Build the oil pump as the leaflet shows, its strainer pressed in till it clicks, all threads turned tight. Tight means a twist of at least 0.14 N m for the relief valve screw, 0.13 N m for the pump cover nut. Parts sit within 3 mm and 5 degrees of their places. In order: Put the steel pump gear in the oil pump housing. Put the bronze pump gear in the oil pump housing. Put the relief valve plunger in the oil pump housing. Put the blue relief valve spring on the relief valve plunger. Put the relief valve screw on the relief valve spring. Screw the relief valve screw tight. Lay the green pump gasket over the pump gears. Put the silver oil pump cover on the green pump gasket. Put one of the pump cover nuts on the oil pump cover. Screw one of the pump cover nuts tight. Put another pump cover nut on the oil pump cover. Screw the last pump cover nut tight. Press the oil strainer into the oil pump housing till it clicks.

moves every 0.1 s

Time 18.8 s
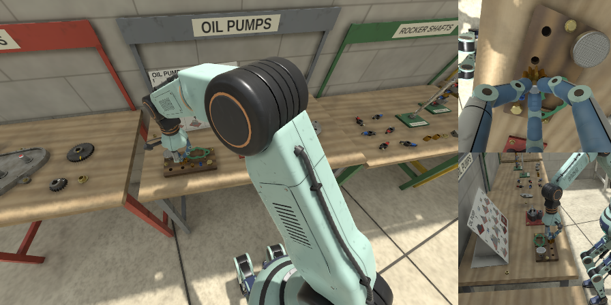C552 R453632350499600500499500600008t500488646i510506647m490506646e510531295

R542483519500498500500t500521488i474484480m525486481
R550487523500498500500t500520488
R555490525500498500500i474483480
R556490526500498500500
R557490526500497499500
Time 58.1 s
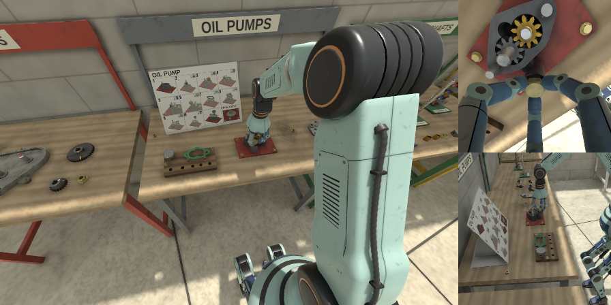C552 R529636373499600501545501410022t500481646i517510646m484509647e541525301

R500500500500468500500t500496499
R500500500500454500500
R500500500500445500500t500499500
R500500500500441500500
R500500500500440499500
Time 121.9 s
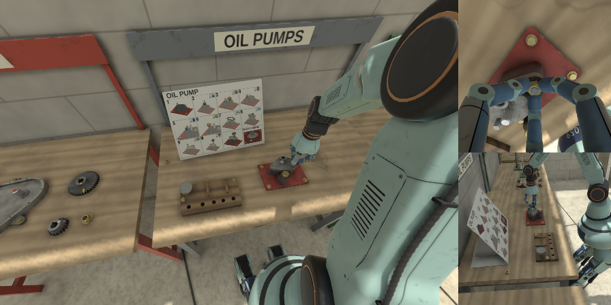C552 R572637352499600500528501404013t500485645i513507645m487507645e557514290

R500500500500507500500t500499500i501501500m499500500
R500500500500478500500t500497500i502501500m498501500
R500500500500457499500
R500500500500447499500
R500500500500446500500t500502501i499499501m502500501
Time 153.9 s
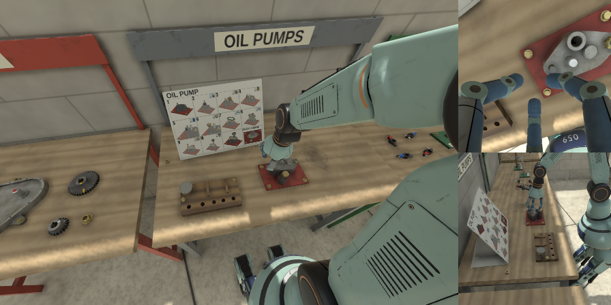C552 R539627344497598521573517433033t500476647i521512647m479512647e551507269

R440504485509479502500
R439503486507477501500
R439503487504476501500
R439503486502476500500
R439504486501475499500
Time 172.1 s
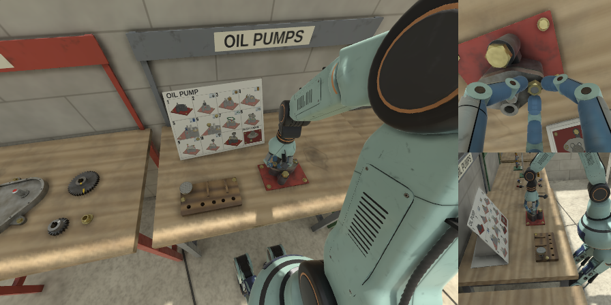C552 R549637347500600500416500554019t500482646i515509646m485509646e551512285

R500500500500477500500t500501500i498499499m501499500
Rt500504498i493496496m506496497
R500500500500506500500t500508497i488493494m511494495
R500500500500519500500t500510495i486491492m514493492
R500500500500533500500
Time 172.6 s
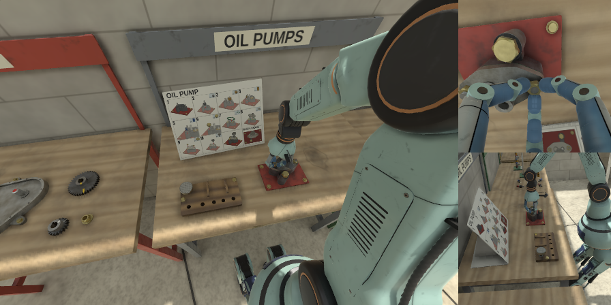C552 R549637347500600500412500548013t500485645i512508645m488507645e551512285

R500499500500546500500
R500499500500553500500t500509496
R500500500500555500500i488492493m512494493
R500499500500542500500t500504498i494496497m506497497
Rt500500499i500501500m499500500
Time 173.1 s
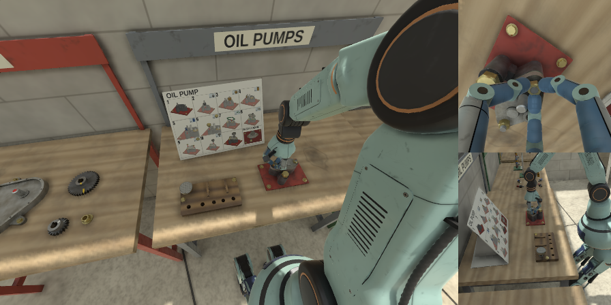C552 R549637347500600500481500598013t500485645i513507645m488507645e551513285

R500500500500489500500t500498500i502501500m498501500
R500500500500464500500t500498500i502501500m498501500
R500500500500449500500
R500500500500445500500t500498501i502501501m498502502
R500500499500452500500t500502501i498499501m501500501
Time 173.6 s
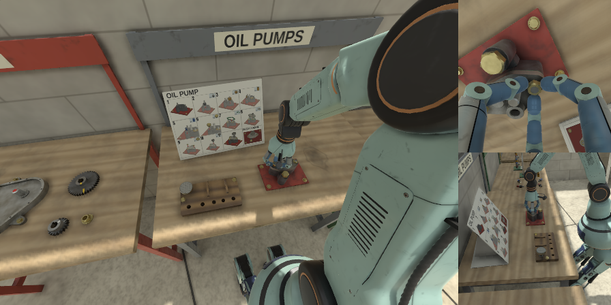C552 R549637347500600500426500567019t500482645i515509646m486508645e551512285

R500500499500462500500i502501501
R500500500500478500500t500503501
R500500501500492500500t500503498i495497497m505497497
R500500500500506500500t500507496i488493494m511494494
R500500500500519500500t500504497i491495496m508496496
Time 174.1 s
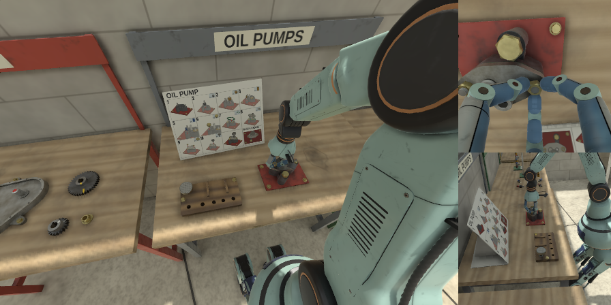C552 R549637347500600500408500540014t500485646i514508645m487507645e551512285

R500499500500533500500i494497497m506497497
R500499500500546500500t500504498i493496497m507496497
R500499500500553500500t500506497i492495496m508495496
R500499500500556500500t500507497i490495495m509494495
R500500500500540500500t500503499i495498498m505497498
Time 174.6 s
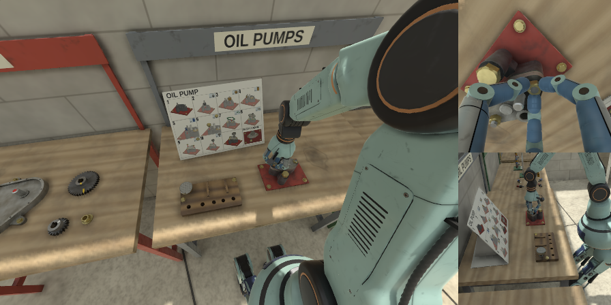C552 R549637347500600500468500595013t500485645i513507645m488506645e551512285

R500499500500518500500t500499500i500501500m500501500
R500499500500490500500t500497500i503502500m498502500
R500500500500464500500m498502500
R499500500500450500500
R500500499500445500500t500499501i502501501m499501501
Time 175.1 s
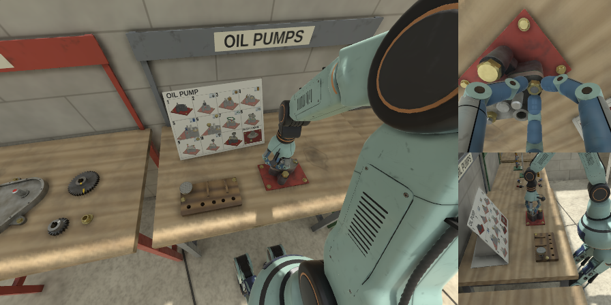C552 R549637347500600500441500581019t500482645i515509645m486508646e551512285

R500500499500452500500t500503501i498499501m501499501
R500500500500463500500i498499501m502499501
R500500501500477500500
R500500500t500503499i497498499m504498498
R500500500500506500500t500507496i492495495m509495494
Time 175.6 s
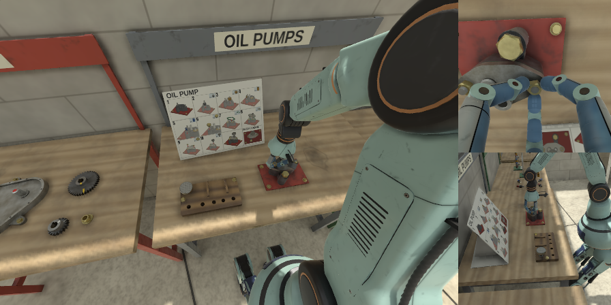C552 R549637347500600500407500535016t500484647i514509646m487508647e551512285

R500500500500519500500i491494495m510494494
R500500500500533500500t500507496i491495495
R500499500500546500500t500508497i490495495m510494495
R500499500500554500500i489494495m511494495
R500499500500555500500t500509496i488494494m512493494
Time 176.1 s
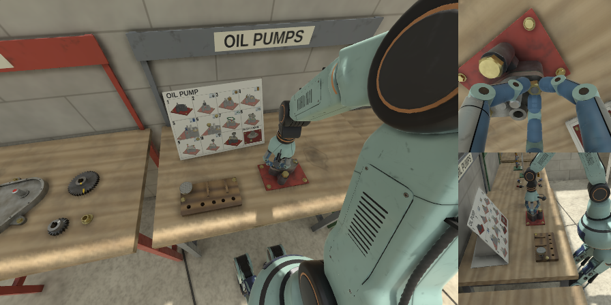C552 R549637347500600500450500586013t500485646i513507645m488507646e551512285

R500499500500540500500t500504498i494497497m506497497
R499500500500518500500t500500499i501500500m500500499
R499500500500489500500t500497500i503501500m498501500
R500499500500464500500t500497500i503502500m497502500
R500500500500450500500
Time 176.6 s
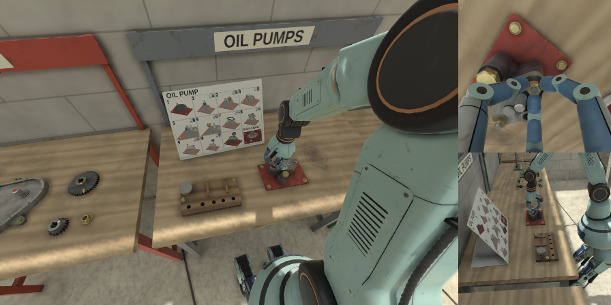C552 R549637347500600500459500591018t500483646i515508646m486508646e551512285

R500500500500446500500i501501501m500501500
R500500500500452500500t500501500i499500500m502499500
R500500500500462500500t500506498i493496497m507496497
R500500500500477500500t500501500i498499500m501499500
Rt500505498i493496497m506496497
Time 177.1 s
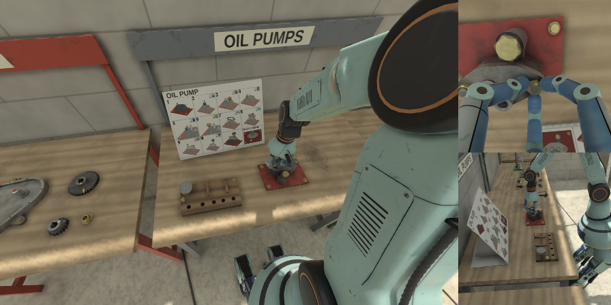C552 R549637347500600500407500537015t500484646i514508645m487507646e551512285

R500500500500506500500t500509496i488493494m512494493
R500500500500519500500t500511495i486491492m515492492
R500500500500533500500i487492492m514493492
R500500500500546500500
R500499500500553500500
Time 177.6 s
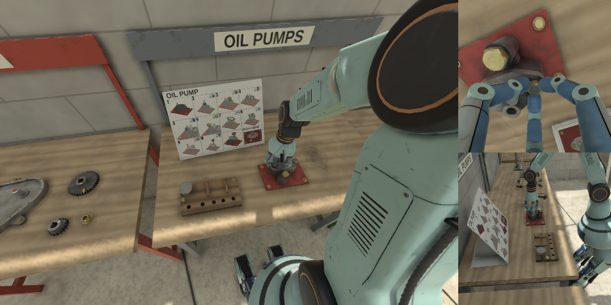C552 R549637347500600500426500567013t500485645i513507645m488506645e551512285

R500499500500555500500
R500500500500540500500
R500499500500518500500
hold
hold
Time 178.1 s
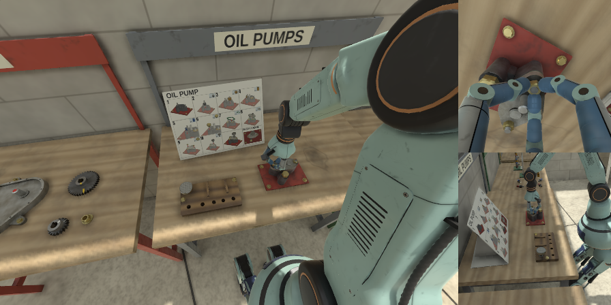C552 R549637347500600500484500599013t500485645i512507645m488506645e551513285

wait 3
R499499500
hold
hold
Rt500507497i491495495m509495495
R499499500500496500500t500502499i497498499m503499499
R499499500500477500500t500499500i501501500m499501500
